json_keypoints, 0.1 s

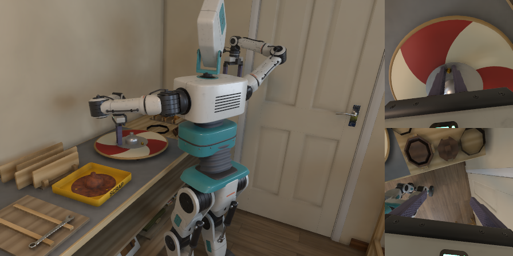R 316 -478 359, 0 0 -100, 0 -100 0, 128. L 523 220 42, 0 0 -100, 96 -27 0, 20. Base. Camera -810 904 684, 68 -64 -35, -67 -74 5
{"right": {"points": [315.9, -478.3, 479.0, 315.9, -404.3, 359.0, 315.8, -552.3, 358.9]}, "left": {"points": [522.9, 220.4, 162.0, 542.2, 215.0, 42.0, 503.8, 225.7, 42.0]}, "base": [0.0, 0.0, 0.000]}

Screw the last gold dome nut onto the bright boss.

{"right": {"points": [315.9, -478.3, 479.1, 315.9, -404.2, 359.1, 315.8, -552.2, 359.0]}, "left": {"points": [522.1, 219.8, 162.0, 532.2, 219.9, 42.0, 512.2, 219.6, 42.0]}}
